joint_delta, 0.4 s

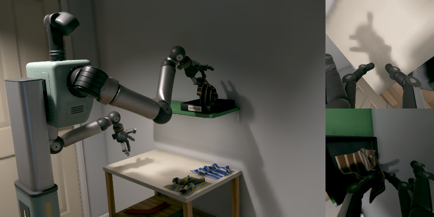R joints 56 13 -24 97 66 -106 -43, 737 -235 514, 76 0 -65, 65 3 76, 0, tips 0 -8 145, 23 78 145, 0 10 148, -23 78 145. L joints -1 4 -10 111 0 -89 52, 520 188 103, 34 0 -94, -71 -65 -26, 25, tips 0 22 145, 23 -103 129, 0 -20 147, -23 -103 129. Torso joints 846. Base. Camera -614 -1416 701, 66 73 -18, 74 -67 -6

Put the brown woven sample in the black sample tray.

R514449563408480539450500t500520489i500500500m500465479r500500500 L500500500500500500500499t500501501i500500500m500500500r500500500 B500500500
